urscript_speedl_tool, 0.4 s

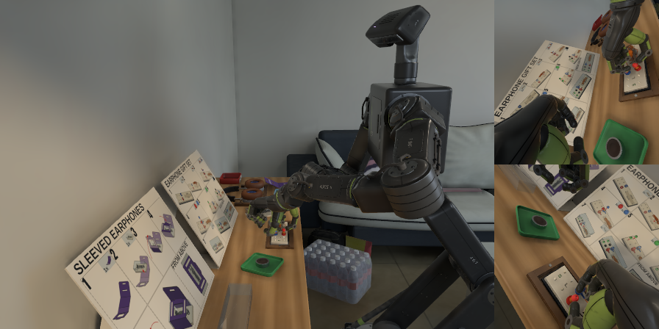R 101 544 1188, -8 100 -2, -95 -8 -30, 7, tips 17 30 107, 18 62 108, 7 43 69, -10 41 61, -22 40 56. L 25 458 1003, -34 94 5, 50 22 -84, 7, tips 18 -31 107, 18 -63 108, 6 -43 74, -10 -40 66, -21 -40 59. Base. Camera 567, -1 25 97, 100 3 0

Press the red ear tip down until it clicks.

speedl(in_tool([0.002, -0.011, -0.021, 0.00, 0.00, 0.00]), a=5) # right
rq_move(237) # right
set_thumb([0.000, 0.000, 0.000]) # right
set_index([0.000, 0.000, 0.000]) # right
set_middle([-0.001, 0.000, 0.007]) # right
set_ring([0.000, 0.000, 0.005]) # right
set_little([0.000, 0.000, 0.002]) # right
speedl(in_tool([0.000, 0.000, 0.000, 0.00, 0.00, 0.00]), a=5) # left
rq_move(238) # left
set_thumb([0.000, 0.000, 0.000]) # left
set_index([0.000, 0.000, 0.000]) # left
set_middle([0.000, 0.000, 0.000]) # left
set_ring([0.000, 0.000, 0.000]) # left
set_little([0.000, 0.000, 0.000]) # left
set_base([0.000, 0.000, 0.000])
